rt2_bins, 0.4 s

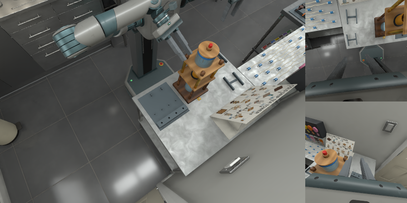R 498 -154 1287, 79 23 -57, 27 -96 -1, 33. L 352 310 1175, 0 0 -100, 0 -100 0, 73. Base. Camera 811 -561 1901, -31 23 -92, 56 83 2

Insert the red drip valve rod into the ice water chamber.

0 128 121 127 128 128 128 188 128 128 128 128 128 128 109 128 128 128
